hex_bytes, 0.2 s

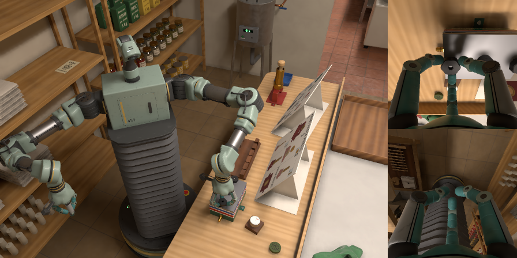R -552 1096 766, 0 100 0, -66 0 75, 14, tips 0 -15 147, 13 8 147, -13 8 146. L 60 1172 844, 0 100 0, -9 0 100, 33, tips 0 21 146, 22 -14 146, -22 -14 146. Base. Camera 1278, -4 67 74, 100 5 0

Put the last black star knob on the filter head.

800800800800800800E6E8008008008008008008008008008037F08087FD7FE2C5BE580083680C8427D88117C27DE811800800800
